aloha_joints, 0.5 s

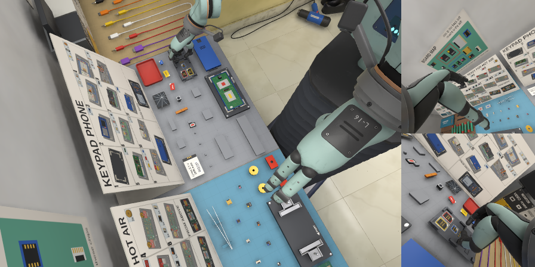R joints -31 73 -5 117 37 -48 76, 288 -485 39, 0 0 -100, 94 -35 0, 7, tips 14 26 94, 14 54 97, 5 36 67. L joints 126 38 -87 90 120 -95 108, 471 -29 463, 0 0 -100, -100 0 0, 81, tips 13 10 103, 18 -89 104, 3 -90 105. Torso joints 355. Base. Camera 614 -52 799, -23 -25 -94, -71 70 -1
[2.198, 0.666, -1.519, 1.574, 2.086, -1.650, 1.887, 1.00, 0.013, 0.010, 0.103, 0.018, -0.089, 0.104, 0.003, -0.090, 0.105, -0.534, 1.280, -0.079, 2.039, 0.647, -0.837, 1.319, 0.08, 0.014, 0.026, 0.094, 0.014, 0.054, 0.097, 0.005, 0.036, 0.067, 0.355, 0.000, 0.000, 0.000]

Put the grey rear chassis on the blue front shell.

[2.197, 0.666, -1.519, 1.574, 2.086, -1.650, 1.887, 1.00, 0.013, 0.010, 0.103, 0.018, -0.089, 0.104, 0.003, -0.090, 0.105, -0.533, 1.279, -0.079, 2.039, 0.646, -0.836, 1.318, 0.99, 0.013, -0.011, 0.103, 0.018, 0.089, 0.104, 0.004, 0.089, 0.105, 0.355, 0.000, 0.000, 0.000]
